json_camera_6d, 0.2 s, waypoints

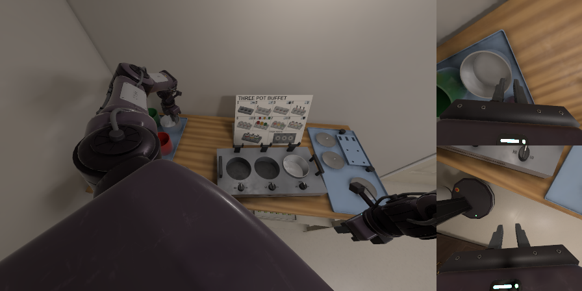R 409 268 476, 0 57 82, 94 -29 20, 26. L -271 -158 911, 1 57 82, 79 50 -35, 18. Base. Head 47 55. Camera 761, 0 -57 -82
{"right": {"position": [0.409, 0.268, 0.476], "rotation": [-0.346, -0.769, 0.538, 0.938, -0.286, 0.195], "gripper": 0.026}, "left": {"position": [-0.271, -0.158, 0.911], "rotation": [0.616, -0.649, 0.446, 0.788, 0.504, -0.354], "gripper": 0.018}, "base": [0.000, 0.000, 0.000], "head": [0.812, 0.961]}

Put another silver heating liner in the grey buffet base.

{"right": {"position": [0.409, 0.267, 0.476], "rotation": [-0.346, -0.769, 0.537, 0.938, -0.286, 0.196], "gripper": 0.026}, "left": {"position": [-0.270, -0.158, 0.910], "rotation": [0.616, -0.649, 0.446, 0.788, 0.504, -0.354], "gripper": 0.018}, "base": [0.000, 0.000, 0.000], "head": [0.811, 0.961]}
